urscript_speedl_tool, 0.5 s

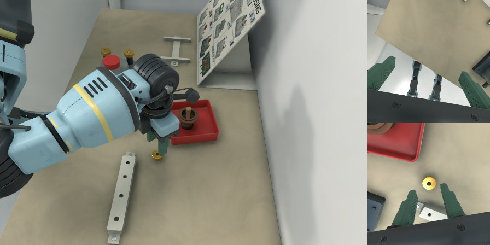R -35 603 467, 0 100 0, 59 0 -81, 41. L -215 428 1012, 0 100 0, 33 0 -94, 110. Base. Camera 661, 4 75 66, 100 -5 0

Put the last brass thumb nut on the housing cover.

speedl(in_tool([0.001, 0.003, 0.060, 0.00, 0.00, 0.00]), a=5) # right
rq_move(161) # right
speedl(in_tool([0.000, 0.000, 0.000, 0.00, 0.00, 0.00]), a=5) # left
rq_move(0) # left
set_base([0.000, 0.000, 0.000])
